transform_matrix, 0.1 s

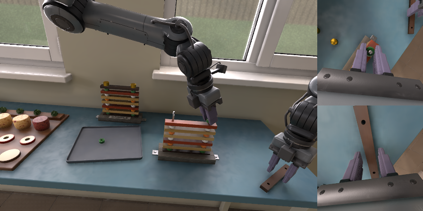R 199 -286 28, 0 0 -100, -82 -57 0, 36. L 275 -56 167, 19 -42 -89, -91 -42 1, 19. Base. Camera -188 110 429, 89 0 -45, 4 -100 6
right matrix: 0.574 -0.819 0.002 0.199 -0.819 -0.574 -0.001 -0.286 0.002 -0.001 -1.000 0.028; gripper: 0.036
left matrix: 0.381 -0.905 0.187 0.275 -0.802 -0.424 -0.420 -0.056 0.460 0.010 -0.888 0.167; gripper: 0.019
base: 0.000 0.000 0.000

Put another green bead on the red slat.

right matrix: 0.574 -0.819 0.002 0.199 -0.819 -0.574 0.000 -0.286 0.001 -0.001 -1.000 0.028
left matrix: 0.381 -0.905 0.187 0.276 -0.812 -0.425 -0.400 -0.056 0.442 0.000 -0.897 0.162; gripper: 0.030
